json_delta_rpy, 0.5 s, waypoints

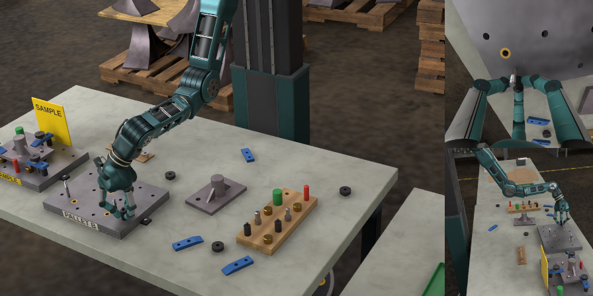R 555 -53 47, 0 0 -100, -71 70 0, 13, tips 0 -15 151, 12 7 152, -13 7 152. Base. Camera 1520 1020 1080, -68 -51 -52, -56 82 -8

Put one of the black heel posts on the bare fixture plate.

{"arm": {"position": {"x": -0.2, "y": 0.1, "z": -1.4}, "rotation": {"roll": 0.0, "pitch": 0.1, "yaw": 0.0}, "grip": 0.17, "thumb": {"thumb_x": 0.0, "thumb_y": -8.1, "thumb_z": 0.3}, "index": {"index_x": 7.6, "index_y": 5.0, "index_z": 0.3}, "middle": {"middle_x": -6.7, "middle_y": 4.0, "middle_z": 0.4}}}
